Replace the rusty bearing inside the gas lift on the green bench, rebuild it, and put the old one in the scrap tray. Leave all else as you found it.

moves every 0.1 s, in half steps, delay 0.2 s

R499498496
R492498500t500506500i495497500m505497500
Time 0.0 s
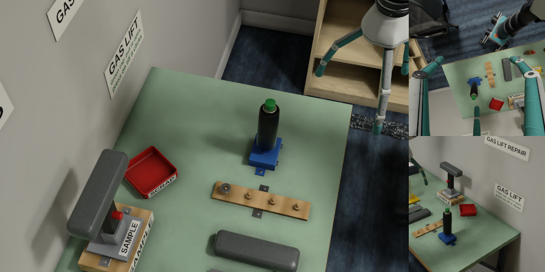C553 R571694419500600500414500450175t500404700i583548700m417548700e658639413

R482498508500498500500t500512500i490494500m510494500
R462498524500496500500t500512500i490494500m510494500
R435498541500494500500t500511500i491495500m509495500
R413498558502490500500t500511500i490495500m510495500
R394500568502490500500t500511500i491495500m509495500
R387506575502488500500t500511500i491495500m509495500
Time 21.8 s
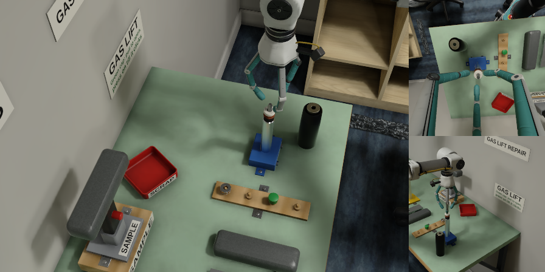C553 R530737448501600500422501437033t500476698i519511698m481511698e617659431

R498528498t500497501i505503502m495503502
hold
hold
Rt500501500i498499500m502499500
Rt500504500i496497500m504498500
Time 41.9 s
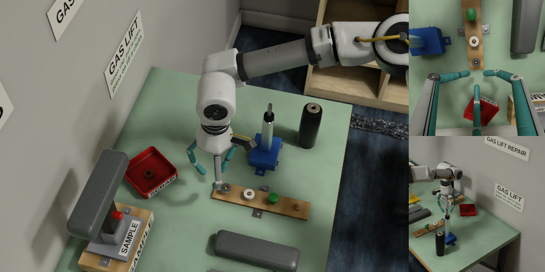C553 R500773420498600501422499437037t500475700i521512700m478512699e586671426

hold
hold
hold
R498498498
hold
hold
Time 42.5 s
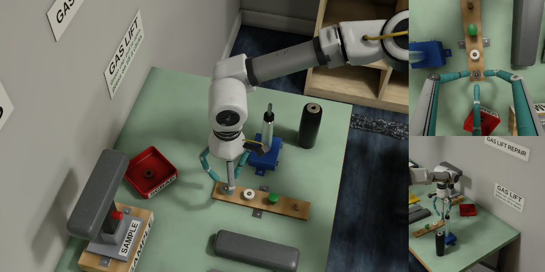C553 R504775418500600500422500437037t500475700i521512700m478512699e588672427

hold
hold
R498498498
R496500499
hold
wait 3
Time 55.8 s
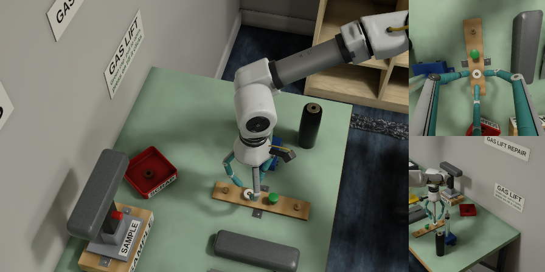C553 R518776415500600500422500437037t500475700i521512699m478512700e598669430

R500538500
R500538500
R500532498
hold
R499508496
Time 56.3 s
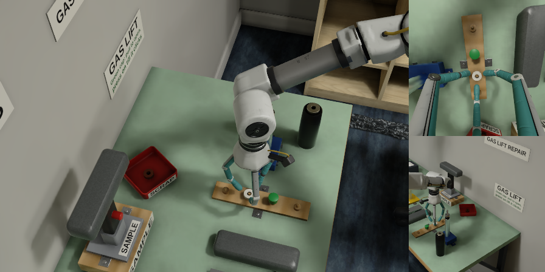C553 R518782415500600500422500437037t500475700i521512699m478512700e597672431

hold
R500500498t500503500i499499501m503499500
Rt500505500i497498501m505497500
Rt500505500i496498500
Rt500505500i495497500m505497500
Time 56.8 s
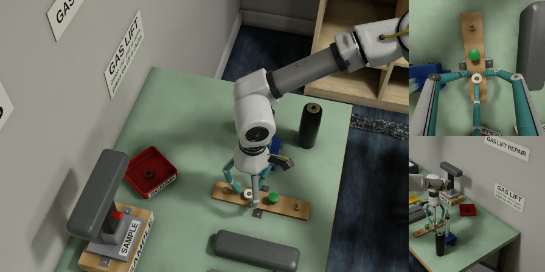C553 R518784415500600500422500437034t500477700i521512700m480512700e596673431

Rt500505500i495497500m505497500
Rt500505500i495497500m505497500
Rt500503499i495498498m505498498
Rt500508497i490494496m510494496
Rt500512495i484491493m516491493
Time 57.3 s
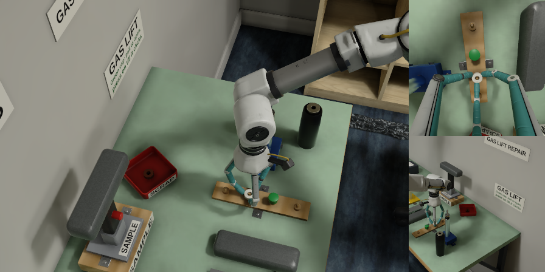C553 R518784415500600500422500437023t500483700i517509700m485509700e596673431

Rm516490493
Ri484491494
hold
Rm515491494
hold
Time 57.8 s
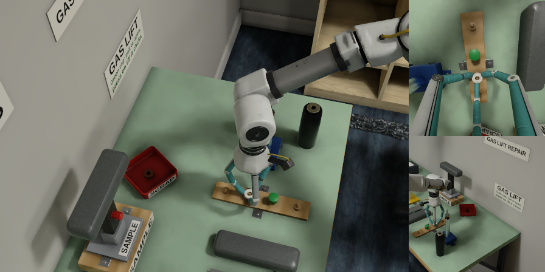C553 R518784415500600500422500437021t500484699i516509699m486508699e596673431

hold
R498486498
R498472498
R498448498
R499426496
R501400496e525448489
R501380496
R500366500
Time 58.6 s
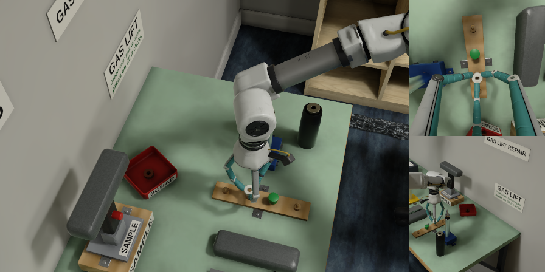C553 R518776415500600500422500437021t500484699i516509699m486508699e599668430

R501362504
R506362518
R513366534
R520378556
R528396576
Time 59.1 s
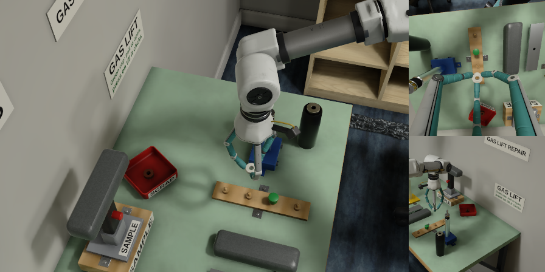C553 R518751416500600500422500437021t500484699i516509699m486508699e605656427

R536418596
R541440610
R542462614
R541480608
R531498581
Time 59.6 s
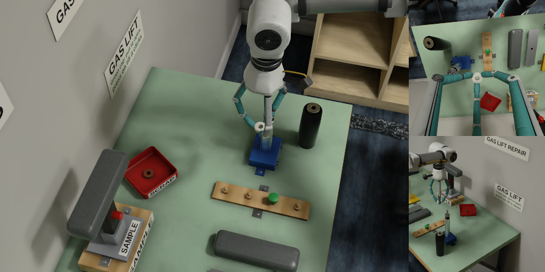C553 R525733433500600500422500437021t500484699i516509699m486508699e614654428

R521508554
R511512525
hold
R500502500
hold
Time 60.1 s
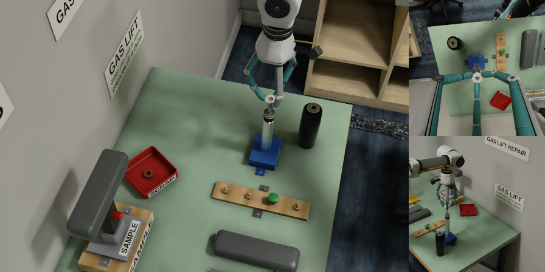C553 R530733447500600500422500437021t500484699i516509699m486508699e617657430

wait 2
R498504498
R498512500
R498524500e499508504
R498532500
R498536498
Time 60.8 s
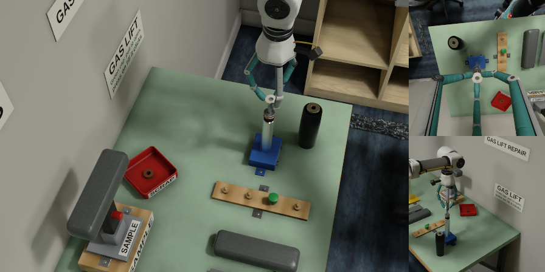C553 R530734448500600500422500437021t500484699i516509699m486508699e617657430

R499538496
R500538498
R500532498
R500520498
hold
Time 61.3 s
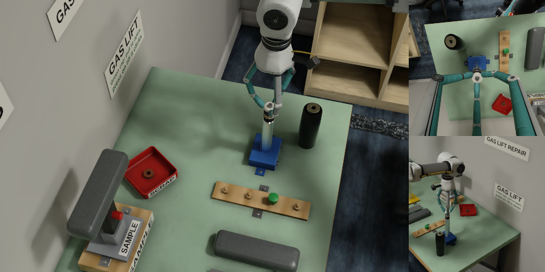C553 R530742448500600500422500437021t500484699i516509699m486508699e617660431

R499502496i483492494m515490494
hold
hold
hold
Rt500508498i488493496m512493496
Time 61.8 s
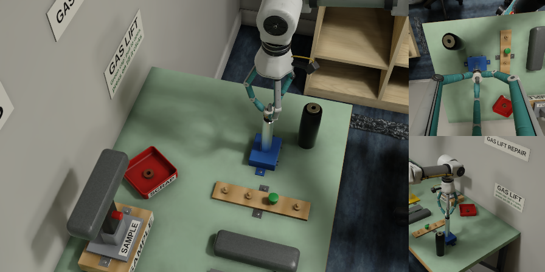C553 R530744448500600500422500437021t500484699i515509699m486508699e617660432

Rt500503500i496498499m504498499
Rt500499500i501500500m500501500
Ri501501500m499501500
Rt500498500i501501500m499501500
Rt500498500i502501500m498501500
Rt500495500i504502500m495503500
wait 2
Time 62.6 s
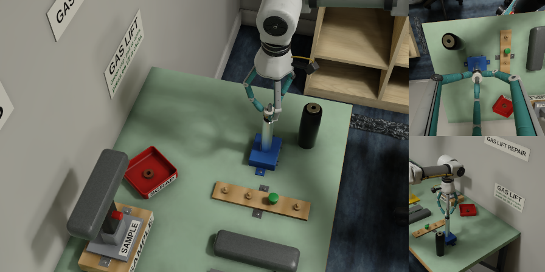C553 R530744448500600500422500437028t500480699i518511700m483510700e617660432

Rt500499500
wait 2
R500484498
R502466498t500497501i502501500m498501500
R510438500t500491501i507504500m493504500
R525420506t500486500i512507500m488507500
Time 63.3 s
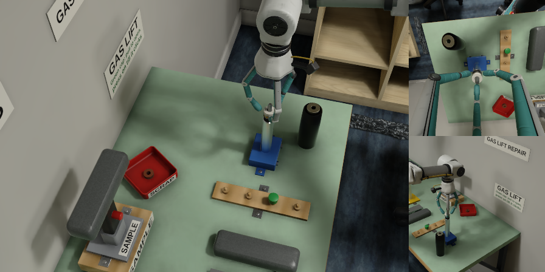C553 R530743448500600500422500437036t500476699i521512700m479512700e617660431

R562432518
R598458530
R625490538
R632514542e618516504
R609548533
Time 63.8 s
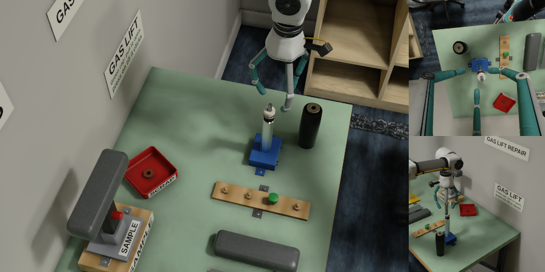C553 R540732451500600500422500437064t500462699i533519700m467519700e629656431

R577574521
R541580509
R518566504
R504540499
hold
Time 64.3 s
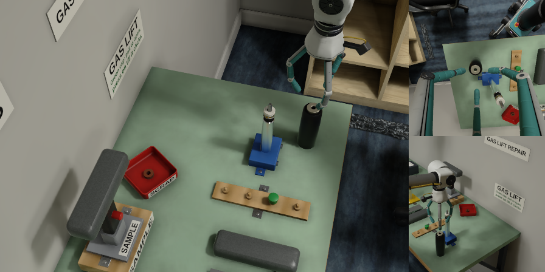C553 R558743457500600500422500437064t500461699i533519700m467519700e643662432

hold
hold
hold
R500510498
R500526498
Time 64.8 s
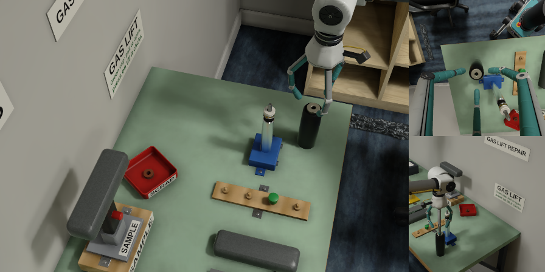C553 R558747457500600500422500437064t500461699i533519700m467519700e643663433

R500548498
R500562498
R500562498
R500554498
R500534498
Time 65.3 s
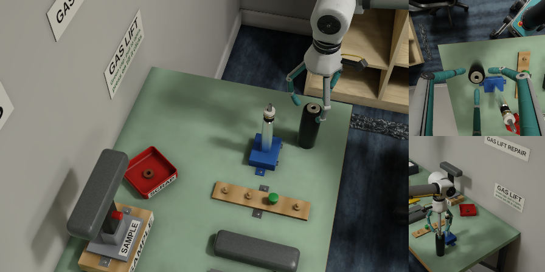C553 R558756457500600500422500437064t500461699i533519700m467519700e642667434

hold
hold
hold
hold
Rt500505500i495497500m505497500
hold
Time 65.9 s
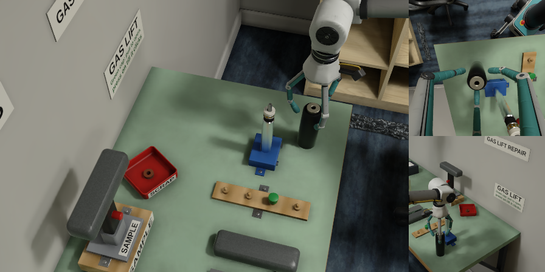C553 R558760458500600500422500437064t500461699i533519700m467519700e642669435

Rt500505500i495497500m505497500
Rt500505500i495497500m505497500
Rt500505500i495497500m505497500
Rt500505500i495497500m501499500
Rt500505500i499500500
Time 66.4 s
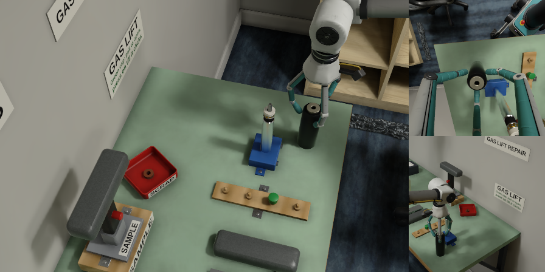C553 R558760458500600500422500437048t500470699i526515700m473515700e642669435

Rt500503499i495498498m506497498
Rt500507498i488493497m513493497
Rt500512496i482489494m519489494
R499490496t500513496i481489494m520489494
R499476496
R499448496e506478491
R499414496t500512497e507464485
R499384496
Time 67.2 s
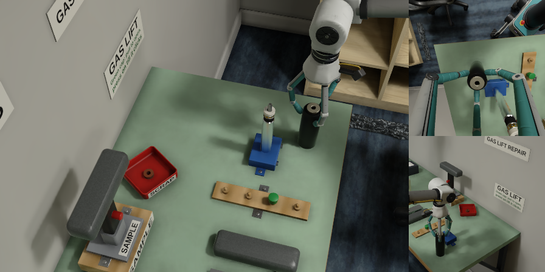C553 R558759458500600500422500437044t500473698i525514699m475515699e643668435

R499364496
R499352496
R499348496
R497346495
R497346495e485448474
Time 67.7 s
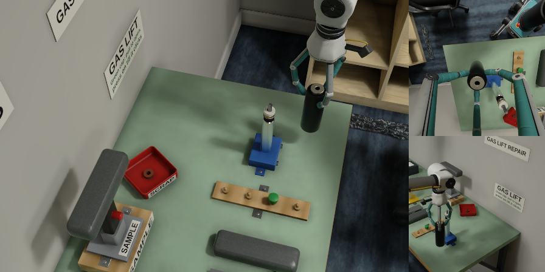C553 R558736458500600500422500437044t500473699i525514699m475515699e643658430

R484352490e471446473
R461362483i481491494e448448474
R429388470e423456479
R398422461e401468484
R379456454e390480486
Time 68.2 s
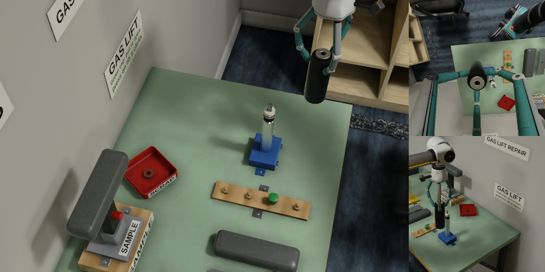C553 R555708456500600500422500437044t500473699i525514699m474515699e636648425

R375480453e388490487
R393498457e406500489
R425512469
R457514480
R482510490
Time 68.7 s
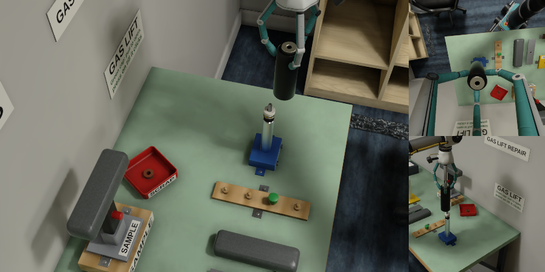C553 R533701449501600500422501437044t500473699i525514699m474515699e616645422

hold
hold
Ri481490494m520491494
hold
R500498498
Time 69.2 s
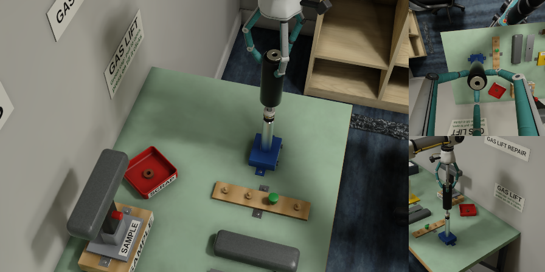C553 R530704447500600500422500437044t500473699i525514699m474515699e614645423

R500506498
R502520498
R502544498
R500564498
R500582498
